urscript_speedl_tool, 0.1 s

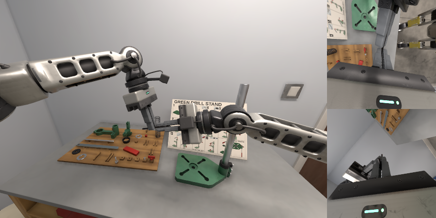R -8 181 317, -90 30 32, 7 82 -56, 4. L -39 177 321, 28 95 -10, -34 0 -94, 4. Base. Head -5 20. Camera 449, 0 35 94, 100 0 0

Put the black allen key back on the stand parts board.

speedl(in_tool([0.000, 0.010, 0.004, 0.00, 0.00, 0.00]), a=5) # right
rq_move(219) # right
speedl(in_tool([0.000, 0.000, 0.000, 0.00, 0.00, 0.00]), a=5) # left
rq_move(255) # left
set_base([0.000, 0.000, 0.00])
set_head([0.00, 0.00])
